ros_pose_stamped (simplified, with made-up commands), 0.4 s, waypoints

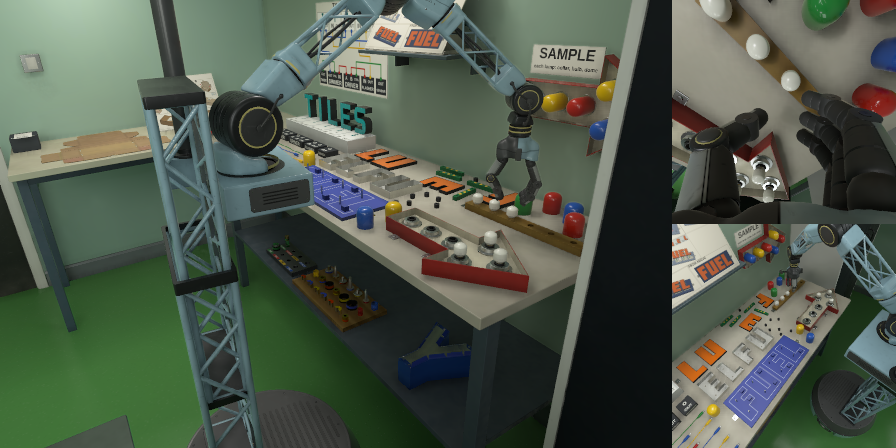R 802 -86 116, 0 0 -100, 76 -65 0, 43, tips 0 -34 176, 30 31 178, 0 32 178, -30 31 178. Camera -162 -1074 630, 34 84 -42, 92 -39 -4
pose: {position: {x: 0.8016, y: -0.0861, z: 0.1158}, orientation: {x: 0.908, y: 0.420, z: -0.002, w: 0.001}}
gripper: {position: 0.0426}
thumb: {thumb_x: 0.0000, thumb_y: -0.0342, thumb_z: 0.1758}
index: {index_x: 0.0303, index_y: 0.0310, index_z: 0.1778}
middle: {middle_x: 0.0000, middle_y: 0.0317, middle_z: 0.1783}
ring: {ring_x: -0.0303, ring_y: 0.0309, ring_z: 0.1780}

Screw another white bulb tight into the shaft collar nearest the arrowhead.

pose: {position: {x: 0.8321, y: -0.0650, z: 0.1029}, orientation: {x: 0.766, y: 0.642, z: -0.003, w: 0.001}}
gripper: {position: 0.0425}
thumb: {thumb_x: 0.0000, thumb_y: -0.0343, thumb_z: 0.1761}
index: {index_x: 0.0303, index_y: 0.0312, index_z: 0.1779}
middle: {middle_x: 0.0000, middle_y: 0.0317, middle_z: 0.1784}
ring: {ring_x: -0.0303, ring_y: 0.0312, ring_z: 0.1781}
